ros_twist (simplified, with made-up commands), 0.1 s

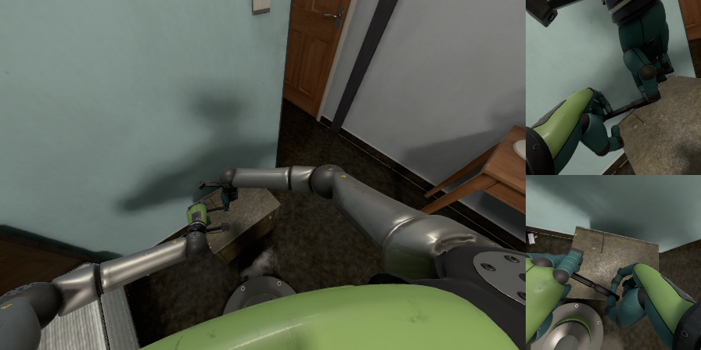R 492 51 222, -49 15 -86, 87 2 -49, 1, tips 20 34 106, 22 55 109, 7 45 63, -10 43 56, -22 41 51. L 489 138 224, 35 -4 -94, -93 -10 -35, 14, tips 17 -27 106, 17 -67 108, 6 -44 74, -10 -40 66, -21 -39 59. Camera 121 -19 949, 57 -15 -81, -25 -97 0

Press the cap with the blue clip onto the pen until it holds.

right_twist: {linear: {x: 0.000, y: 0.000, z: 0.000}, angular: {x: 0.00, y: 0.00, z: 0.00}}
right_gripper: {position: 0.000}
right_thumb: {thumb_x: 0.000, thumb_y: 0.000, thumb_z: 0.000}
right_index: {index_x: 0.000, index_y: 0.000, index_z: 0.000}
right_middle: {middle_x: 0.000, middle_y: 0.000, middle_z: 0.000}
right_ring: {ring_x: 0.000, ring_y: 0.000, ring_z: 0.000}
right_little: {little_x: 0.000, little_y: 0.000, little_z: 0.000}
left_twist: {linear: {x: 0.022, y: 0.003, z: 0.010}, angular: {x: 0.00, y: 0.00, z: -0.17}}
left_gripper: {position: 0.014}
left_thumb: {thumb_x: 0.000, thumb_y: 0.000, thumb_z: 0.000}
left_index: {index_x: 0.000, index_y: 0.000, index_z: 0.000}
left_middle: {middle_x: 0.000, middle_y: 0.000, middle_z: 0.000}
left_ring: {ring_x: 0.000, ring_y: 0.000, ring_z: 0.000}
left_little: {little_x: 0.000, little_y: 0.000, little_z: 0.000}
